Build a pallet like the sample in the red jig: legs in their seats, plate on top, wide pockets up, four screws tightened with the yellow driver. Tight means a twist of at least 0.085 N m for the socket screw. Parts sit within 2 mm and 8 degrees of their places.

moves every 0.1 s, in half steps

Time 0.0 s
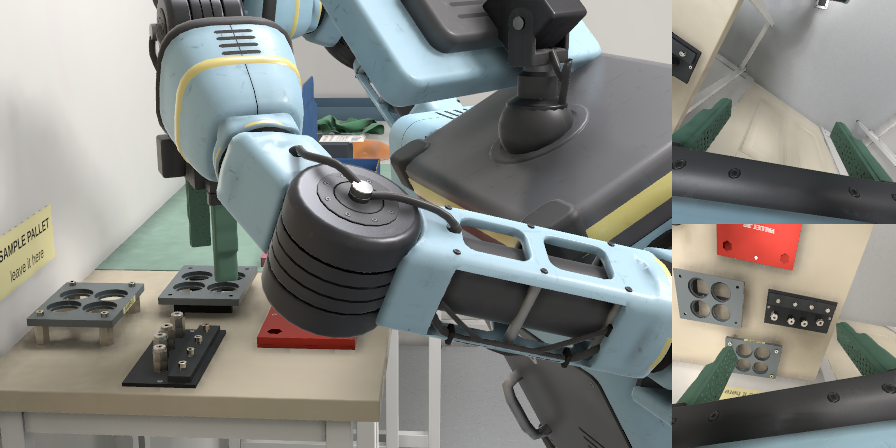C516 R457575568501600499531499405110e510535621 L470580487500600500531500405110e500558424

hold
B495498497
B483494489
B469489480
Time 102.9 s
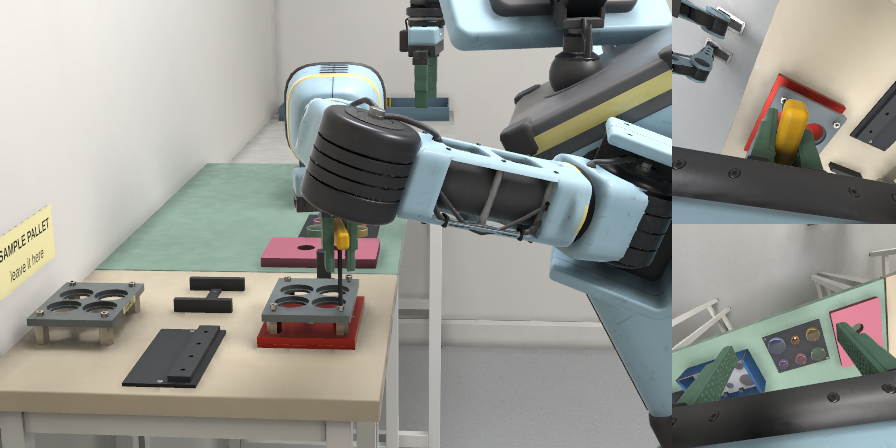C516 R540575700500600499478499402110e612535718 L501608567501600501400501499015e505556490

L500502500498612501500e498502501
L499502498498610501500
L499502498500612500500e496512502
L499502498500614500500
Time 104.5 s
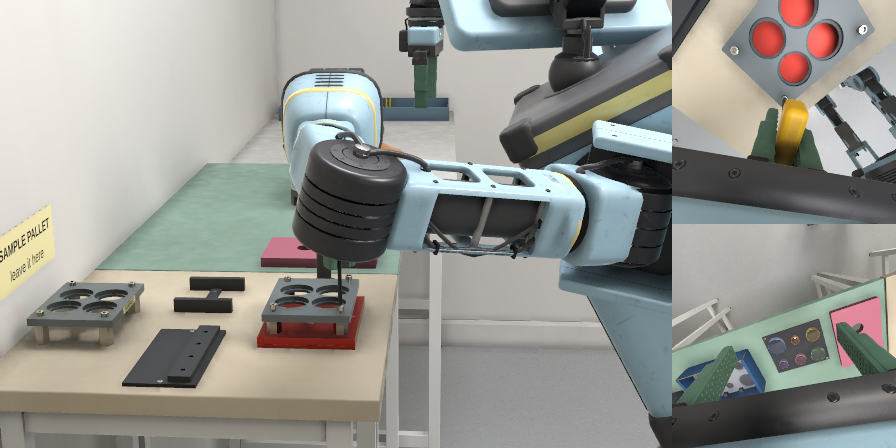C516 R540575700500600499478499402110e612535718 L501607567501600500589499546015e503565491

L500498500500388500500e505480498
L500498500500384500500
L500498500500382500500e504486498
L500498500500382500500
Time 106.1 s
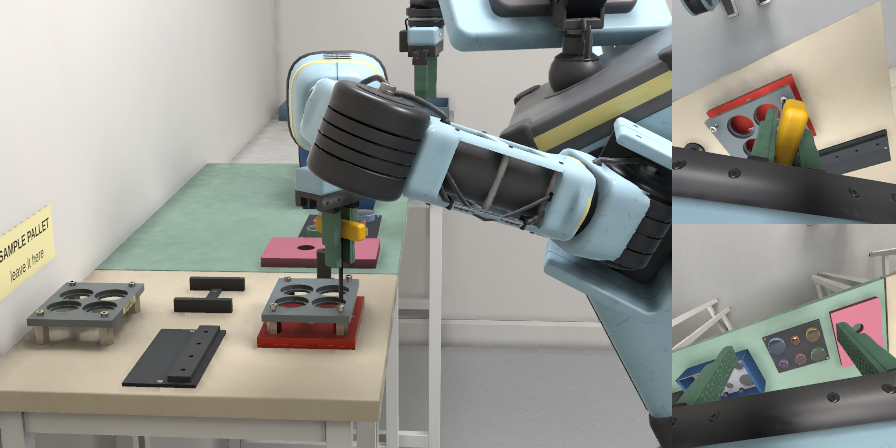C516 R540575700500600499478499402110e612535718 L501606567501600500440501420015e507550490

L498498501500382500500e508478503
L500498500500382500500
L500500500502382499500e512474501
L500500500502382499500
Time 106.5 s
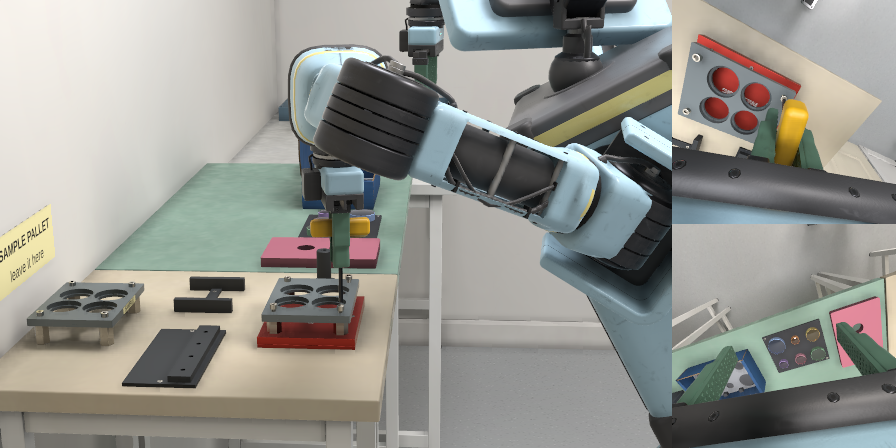C516 R540575700500600499478499402110e612535718 L501606567501600501524500403015e509545490

L500498500500382500500
L500498500500382500500e513472505
L498498501500412500500
L500498500500460500500
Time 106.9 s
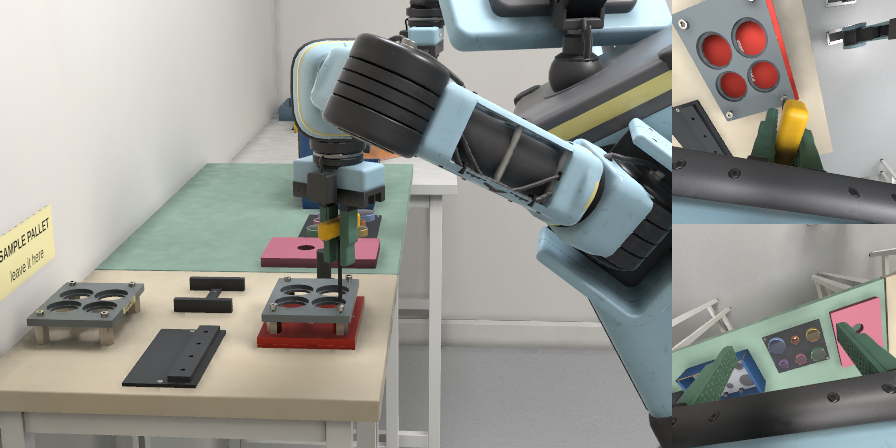C516 R540575700500600499478499402110e612535718 L501606567501600500582500443015e512540491

L500500500500490500500
hold
hold
L499504498500500500500
L499508498500496500500
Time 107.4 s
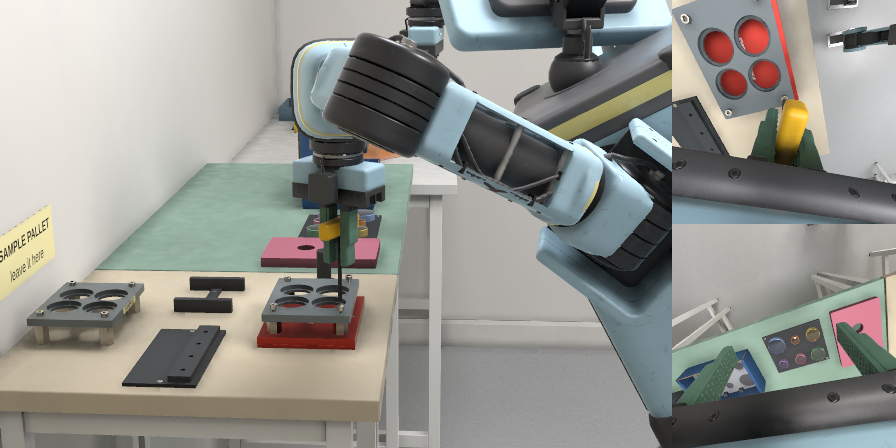C516 R540575700500600499478499402110e612535718 L501606567500600500583500445015e512540491

L499510498
L500512500
L500510500500528500500
L500504500500574500500
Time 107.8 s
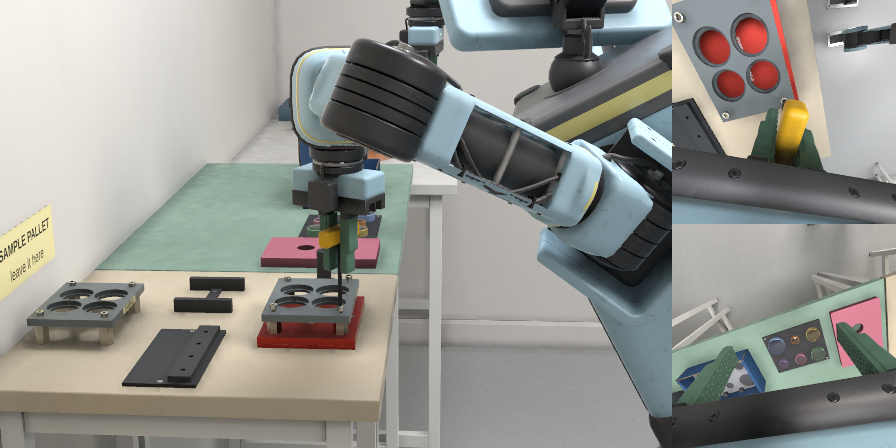C516 R540575700500600499478499402110e612535718 L501608567501600500583500444015e511542491

L500502500500602500500e491520495
L500502500500610500500
L500502500498612501500e491518500
L499502498498612501500
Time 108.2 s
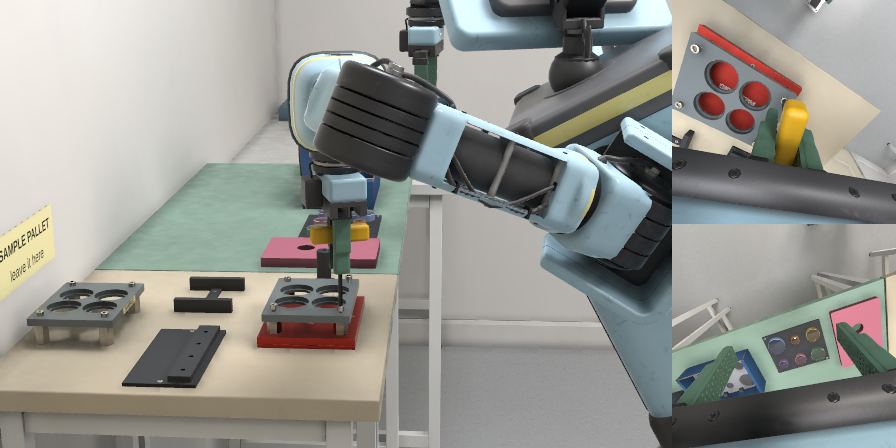C516 R540575700500600499478499402110e612535718 L501608567501600500512500401015e509546490

L499502498498612501500
L501502497500612500500e493520499
L501502497500610500500
L501502497498610501500
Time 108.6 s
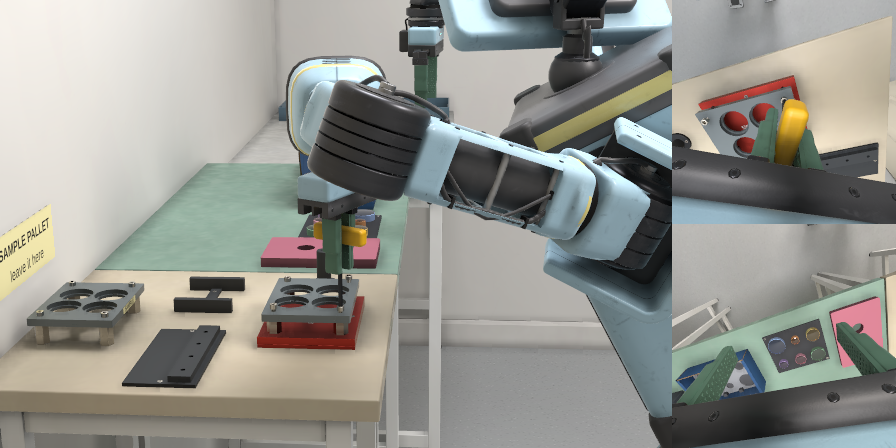C516 R540575700500600499478499402110e612535718 L501608567501600501434501425015e507551489

L499502498498612501500e493516503
L499502498498612501500
L499502498498610501500
L499502498498610501500e495514502
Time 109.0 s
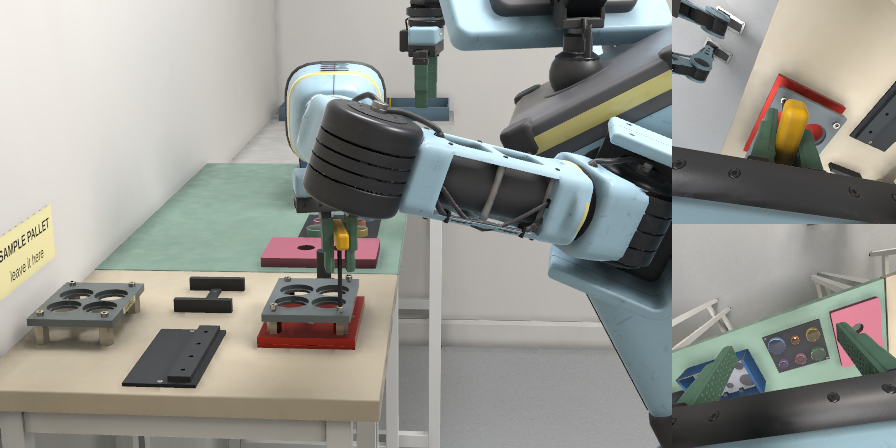C516 R540575700500600499478499402110e612535718 L501608567501600501400501498015e506555490

L499502498498612501500
L499502498499612503500
L499502498499612503500e496514500
L499502498500612500500
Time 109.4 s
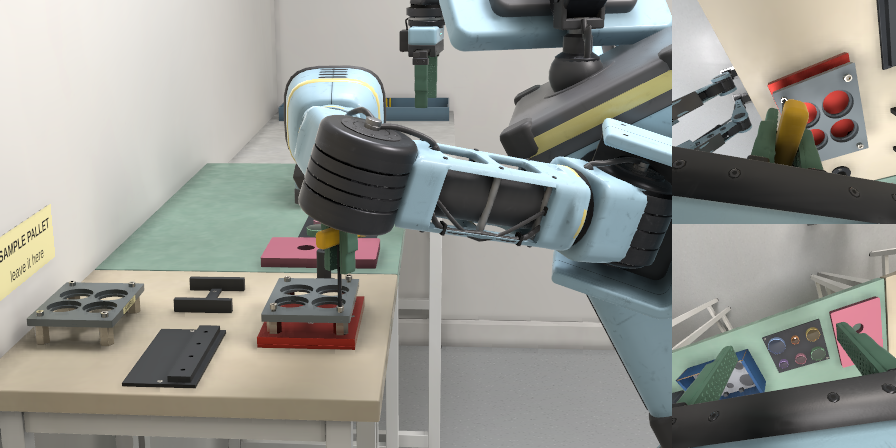C516 R540575700500600499478499402110e612535718 L501608567501600501432500573015e505559490

L499504498498610501500
L499504498498610501500e496516500
L499504498498612501500
L499504498500612500500e497510503
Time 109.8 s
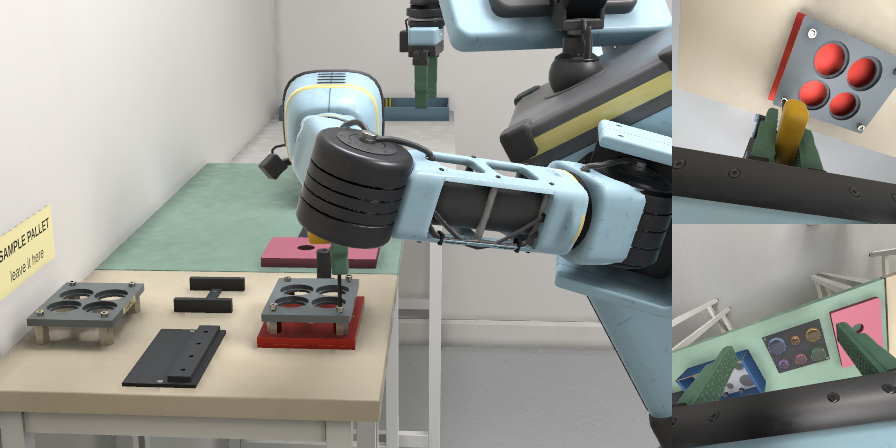C516 R540575700500600499478499402110e612535718 L501608567501600501509499600015e504562490

L499504498500612500500
L500504500500610500500
L500504500498610501500e495512504
L500504500499612503500
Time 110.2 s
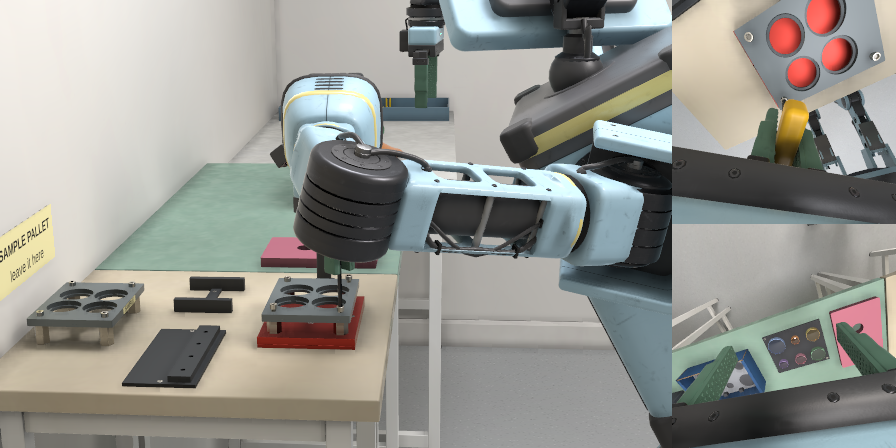C516 R540575700500600499478499402110e612535718 L501608567501600501580499561015e503565490

L500498500500580500500
L499492498500528500500
L500488500500468500500
L500490500500416500500e503482503
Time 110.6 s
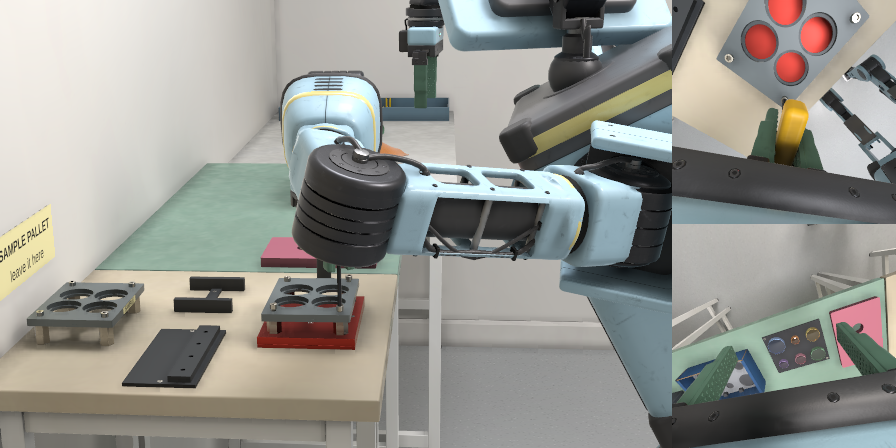C516 R539575700500600499478499402110e612535718 L501607567501600501592499540015e503566490

L500496500499390498500e504480500
L500498500500384500500
L500500500500382500500e505480498
L500500500500382500500
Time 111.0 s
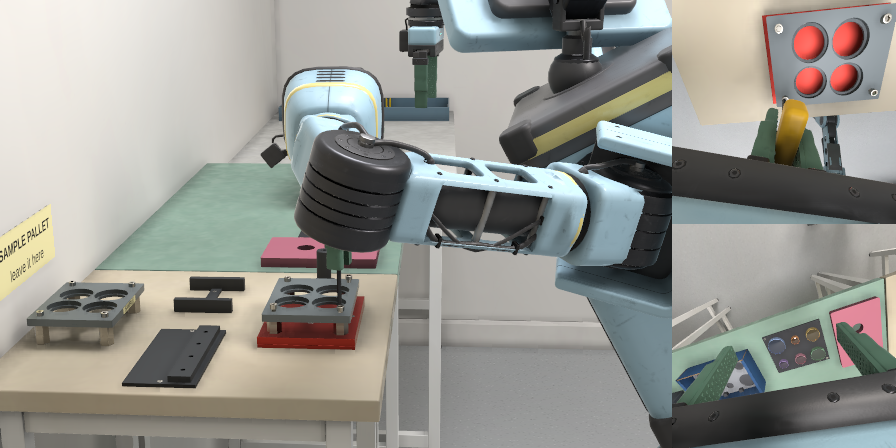C516 R540575700500600499478499402110e612535718 L501607567501600500541499591015e504562490

L500498500500382500500
L502500499499382498500e506480499
L500498500499382498500
L500498500500382500500
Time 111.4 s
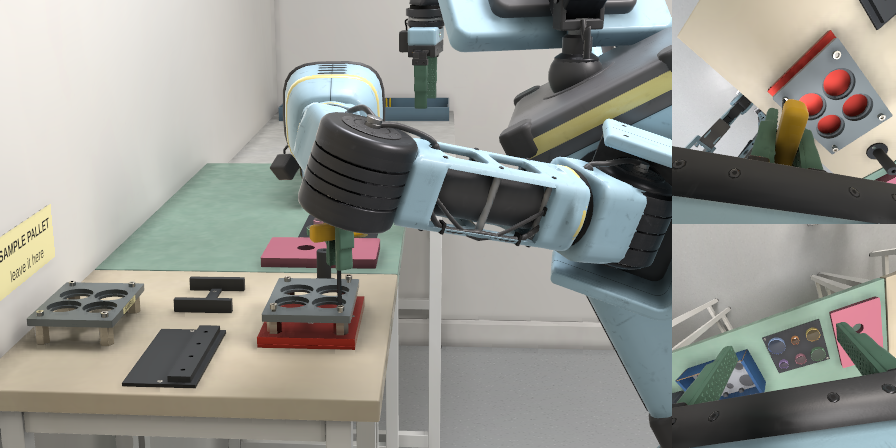C516 R540575700500600499478499402110e612535718 L501607567501600500445500584015e505558490

L501498502500382500500e505480502
L500500500500382500500
L500500500500382500500e508478499
L500500500500382500500
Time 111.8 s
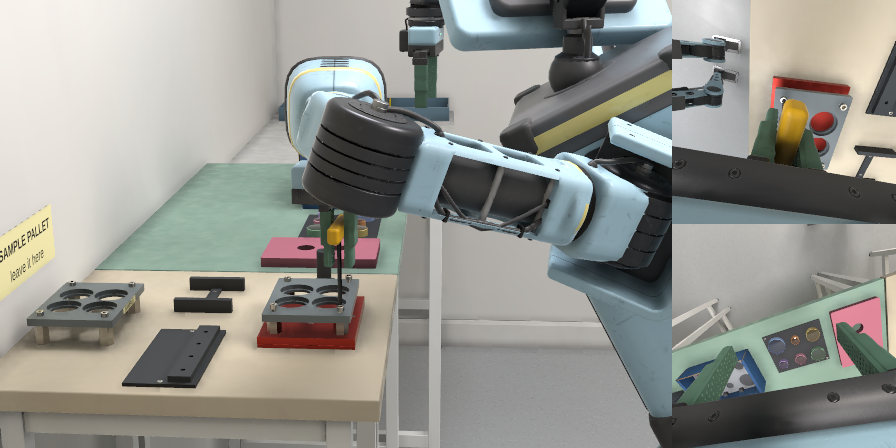C516 R540575700500600499478499402110e612535718 L501607567501600500401501510015e506554490

L501498502500382500500
L501498502502382499500e509476500
L500498500502382499500
L500498500500382500500
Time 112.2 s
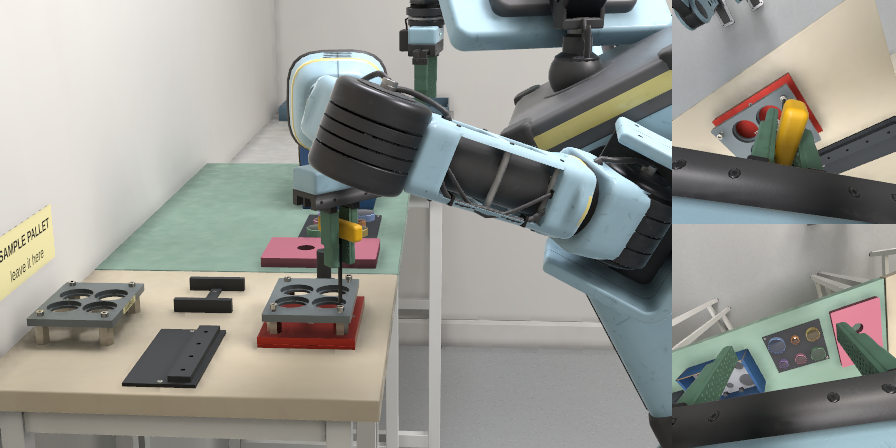C516 R540575700500600499478499402110e612535718 L501606567500600500429501429015e508549490

L500500500499382498500e508478503
L498500501502380499500
L498498501500380500500e512474501
L500498500500382500500
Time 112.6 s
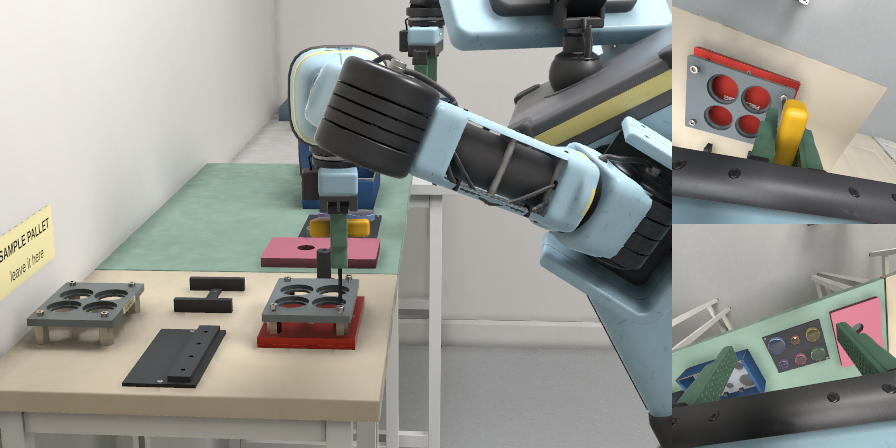C516 R540575700500600499478499402110e612535718 L501606567501600500511500401015e510544490

L500498500500382500500e512474503
L500500500502382499500
L500498500502414499500
L500498500500460500500
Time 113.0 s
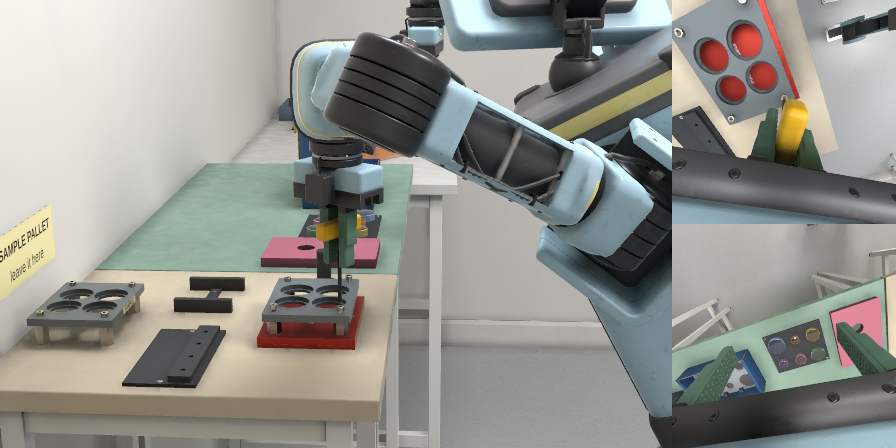C516 R540575700500600499478499402110e612535718 L501606567501600501579500439015e512540491

L500500500
hold
hold
L500502500
L500506500500498500500
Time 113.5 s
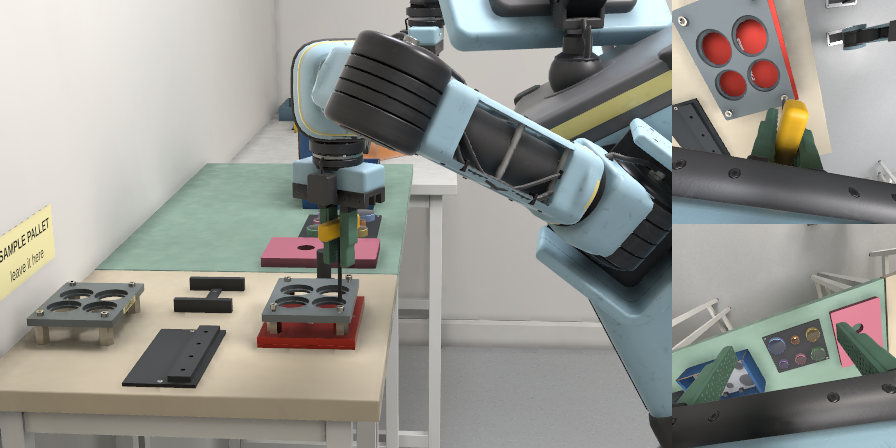C516 R540575700500600499478499402110e612535718 L501606567501600500582500442015e512540491

L501512502e492512501
L501514502e489520500
L500510500500528500500
L499504498500574500500
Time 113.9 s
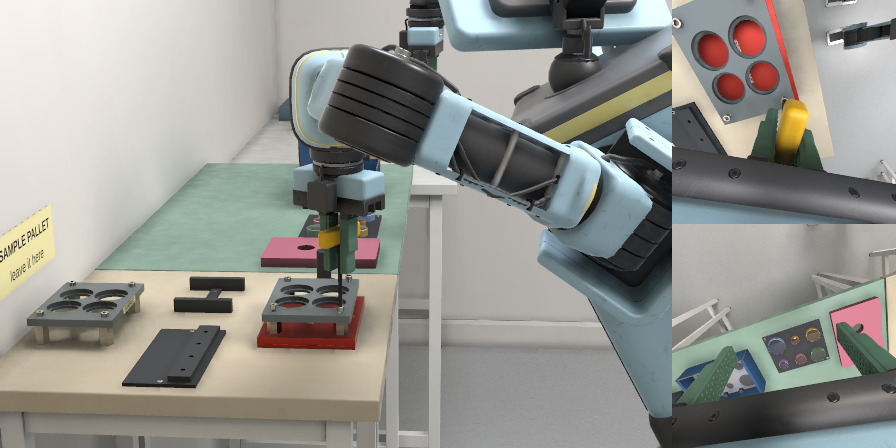C516 R540575700500600499478499402110e612535718 L501609567501600500577500437015e510543491

L500502500500602500500
L500502500498610501500e490520498
L500502500498610501500
L500502500500610500500e493518499
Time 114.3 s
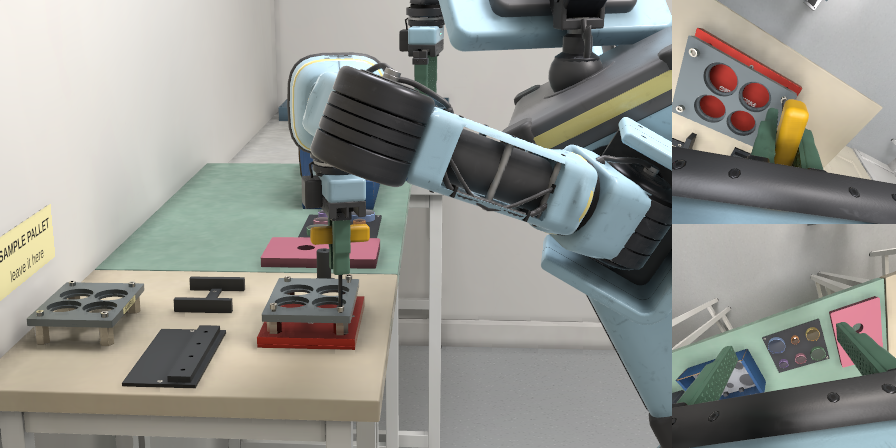C516 R540575700500600499478499402110e612535718 L501609567500600500509500400015e508548490

L499502498500610500500
L501502497500610500500
L502502499498610501500e494516496
L500502500498610501500
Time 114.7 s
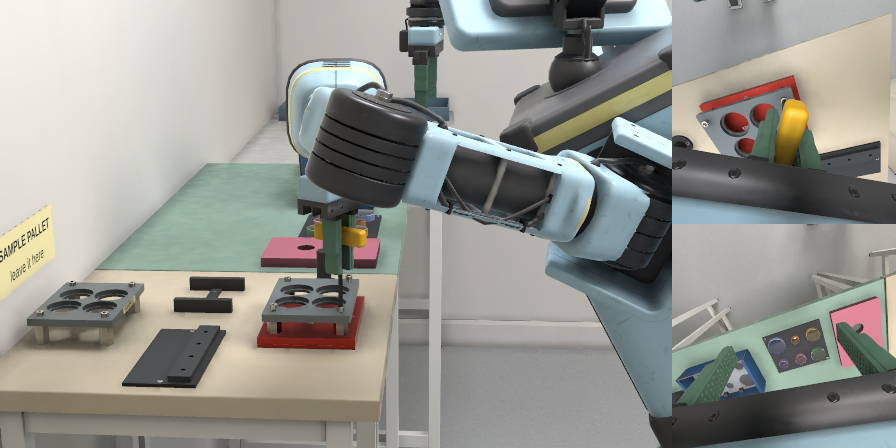C516 R540575700500600499478499402110e612535718 L501609567500600501433501426015e507552490

L500502500498610501500
L499502498500610500500e495518498
L499502498500612500500
L499502498498610501500e495516498
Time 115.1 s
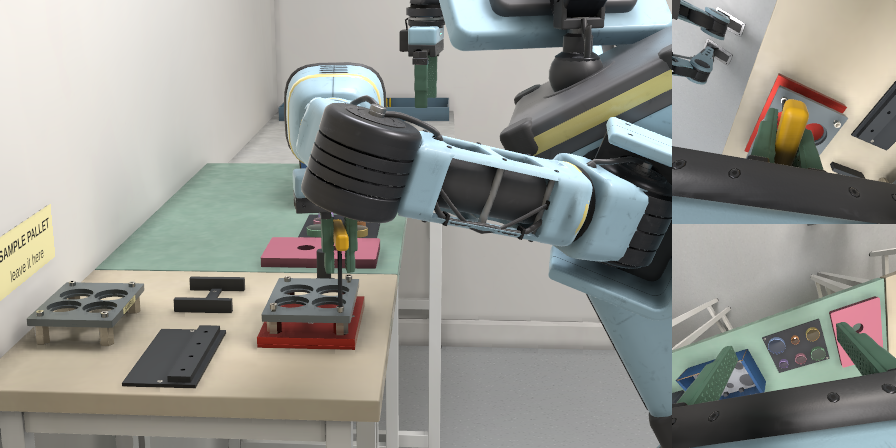C516 R540575700500600499478499402110e612535718 L501609567501600501400501500015e505556490

L499502498498608501500e498504501
L499502498499608503500
L499502498499608503500e498506501
L499502498500608500500
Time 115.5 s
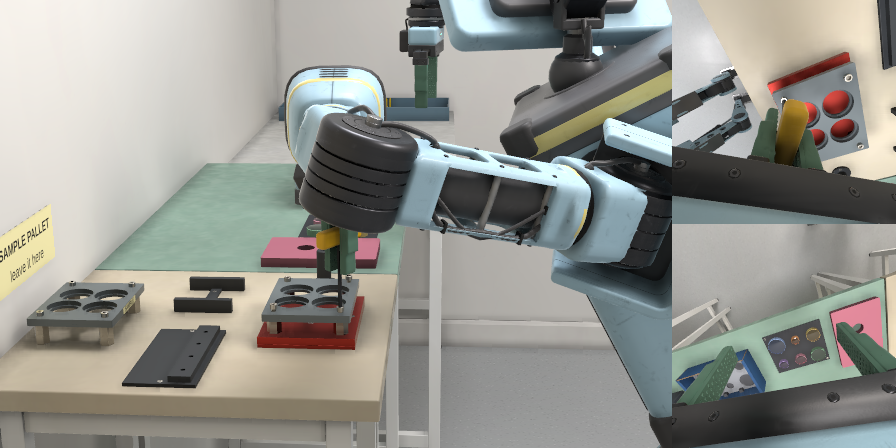C516 R540575700500600499478499402110e612535718 L501609567501600501425500566015e505558490

L499502498500608500500
L499502498498610501500e495514502
L500502500499610503500
L500502500500610500500
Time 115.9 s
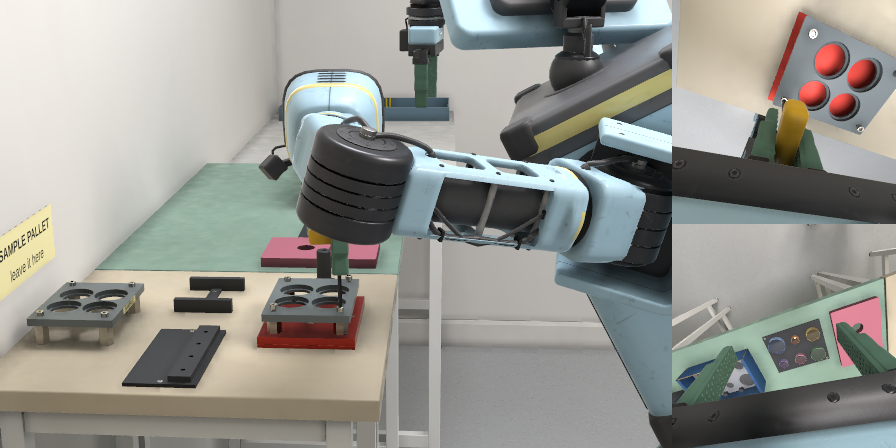C516 R540575700500600499478499402110e612535718 L501609567501600501507499600015e504561490

L499502498500612500500e496516502
L499502498500612500500
L500502500500610500500e497508503
L500502500498610501500
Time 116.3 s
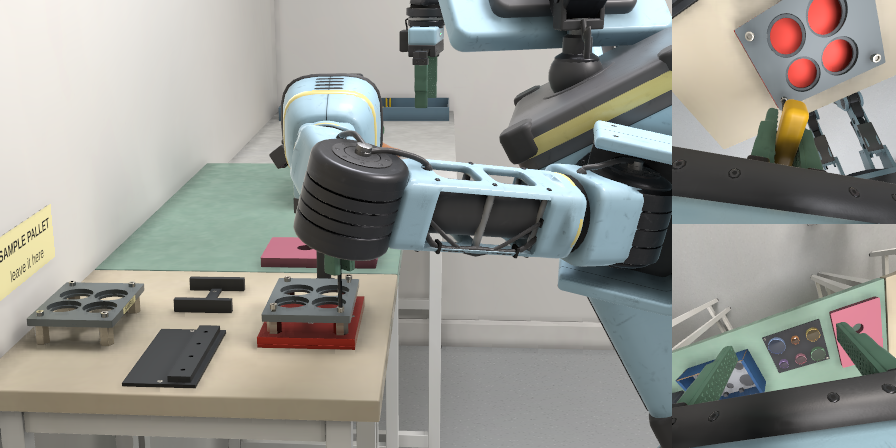C516 R540575700500600499478499402110e612535718 L501609567501600501578499562015e503565490

L500498500500582500500
L500492500500532500500
L500488500500476500500
L500490500500422500500e504480500
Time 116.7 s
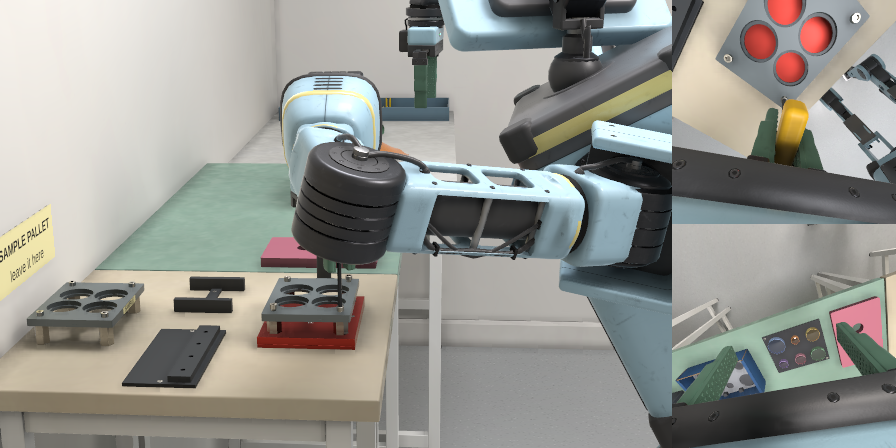C516 R540575700500600499478499402110e612535718 L501607567501600500592499539015e503565491

L500496500500392500500e505480498
L500498500500384500500
L500500500500382500500e505482498
L500498500500382500500
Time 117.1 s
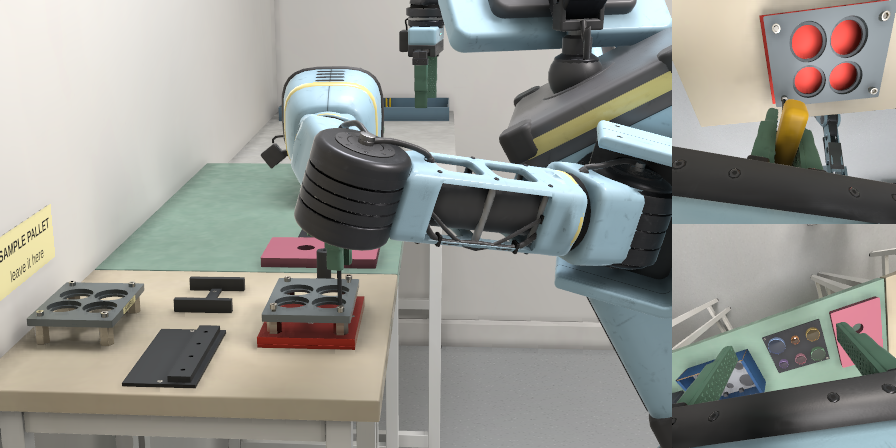C516 R540575700500600499478499402110e612535718 L501607567501600500532499595015e504561490

L502498499500382500500
L500500500500382500500e505482498
L500500500500382500500
L500498500499382498500e506478499
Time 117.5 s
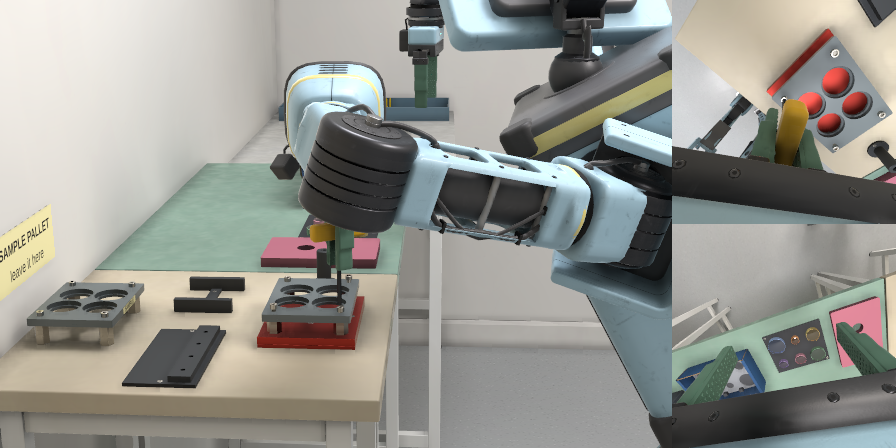C516 R540575700500600499478499402110e612535718 L501607567500600501447500585015e505558490

L500500500499384498500
L501498502500388500500
L501500502500390500500
L500498500500386500500
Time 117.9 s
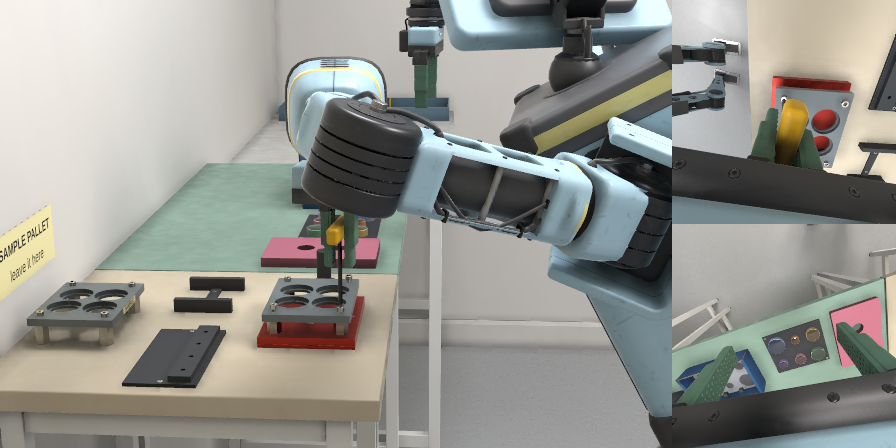C516 R540575700500600499478499402110e612535718 L501607567501600500401501516015e506554490

L500498500500382500500
L500498500502382499500e509480496
L500500500502382499500
L500500500500382500500e509476500
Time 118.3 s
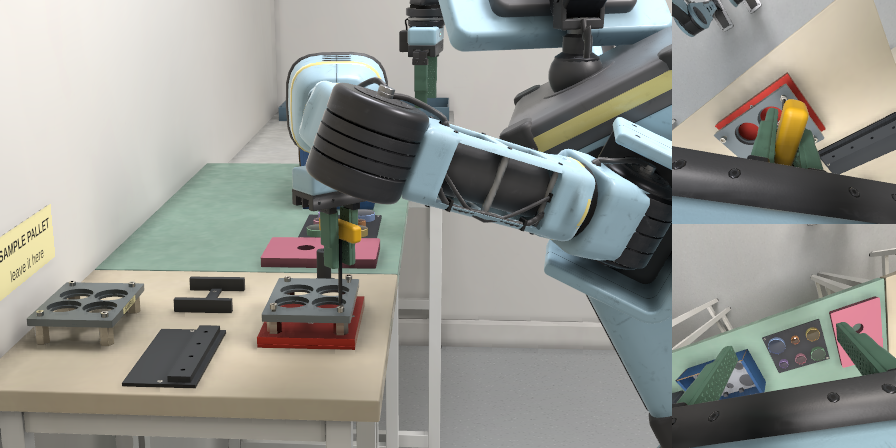C516 R540575700500600499478499402110e612535718 L501607567501600501425501433015e507551490

L500498500500382500500
L500498500500382500500
L500500500501382497500e510478502
L498498501502382499500
